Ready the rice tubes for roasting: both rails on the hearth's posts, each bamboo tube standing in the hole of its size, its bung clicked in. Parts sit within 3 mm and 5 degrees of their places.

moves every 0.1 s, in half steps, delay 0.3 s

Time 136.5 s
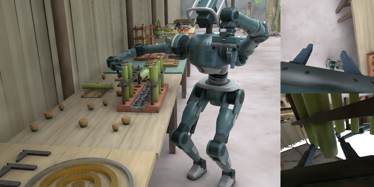C517 R477593689554502416584502554066e493583794 L587570559488598487423499564077e645540615

R456502537518532509500
R457506535519534507500
R457508535522534506500
R456510532522532504500
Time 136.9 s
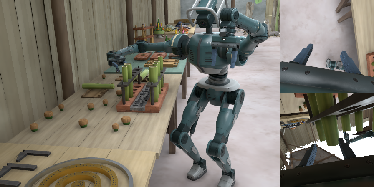C517 R467591700538514409592502538060e498578803 L587570559488598487424499564077e645540615

R457510531521532503500
R460512530521532503500
R460514530522532501500
R461514530522532499500e516494518
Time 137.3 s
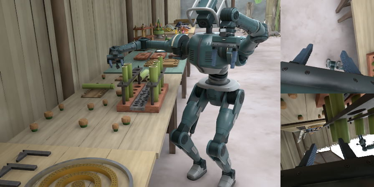C517 R458592707515529405599501516060e503574811 L587570559488598487423499564077e645540615

R461516530523534498500e514496513
R461514530521534497500
R463516531521534497500
R463516531520532494500
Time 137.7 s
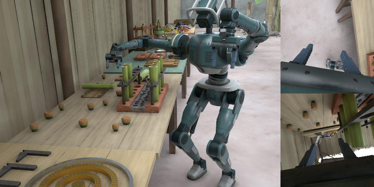C517 R450595713493544410600501492060e507571815 L587570559488598487423499564077e645540615

R465518532521532492500
R466518530519534491500
R468518531519534491500
R469518532520534490500
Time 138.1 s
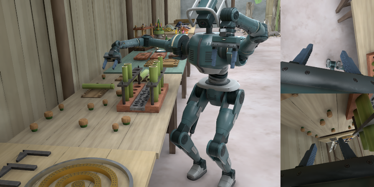C517 R442598719474557422595501469060e509570816 L587570559488598487423499564077e645540615

R471520533519534489500
R471518533517534488500
R473520534518532486500
R473520534516532485500
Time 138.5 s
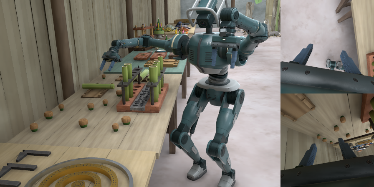C517 R436602725463568436587501450060e508569815 L587570559488598487424499564077e645540615

R476520533516532485500
R478522534515534483500
R479522535515534483500
R481522535513532482500
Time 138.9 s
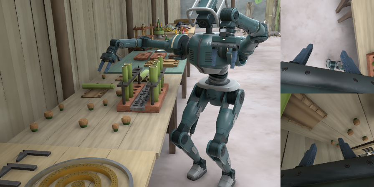C517 R430606733457579457571500429060e504572812 L587570559488598487424499564077e645540615

R484522534510532483500
R486524535510532483500
R487526536509534480500
R488528534508534479500
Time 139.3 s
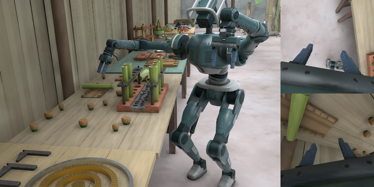C517 R425611740460588475552500415060e500575807 L587570559488598487424499564077e645540615

R490528535508532479500
R492530536508532479500
R494530537505532480500
R494532537503532479500e490504480
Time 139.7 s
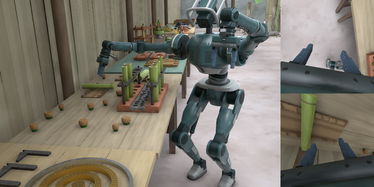C517 R423616747468594489530499405060e497579801 L587570559488598487423499564077e645540615

R496532538501532478500
R496534538501532478500
R496536536499532479500
R494534532498528481500
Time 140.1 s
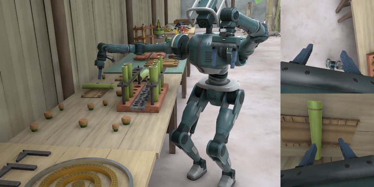C517 R421623755482598498507499400060e494581796 L587570559488598487424499564077e645540615

R494528526498522486500
R495520520500516491500
R497510512
hold
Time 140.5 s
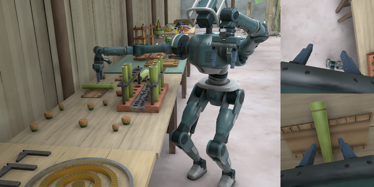C517 R420630762497600499486499401060e492583791 L587570559488598487424499564077e645540615

R500500500500500500500
hold
R501504498
R501516498
R503532499
